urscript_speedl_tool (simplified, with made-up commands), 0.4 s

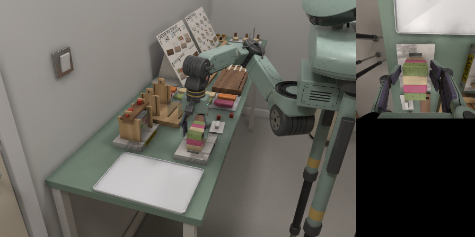R 60 597 961, 0 100 0, -95 0 33, 68. Base. Camera 694, 0 49 87, 100 0 0

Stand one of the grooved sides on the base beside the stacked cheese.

speedl(in_tool([-0.002, 0.002, -0.035, 0.00, 0.00, 0.00]), a=5)
rq_move(111)
set_base([0.000, 0.000, 0.000])
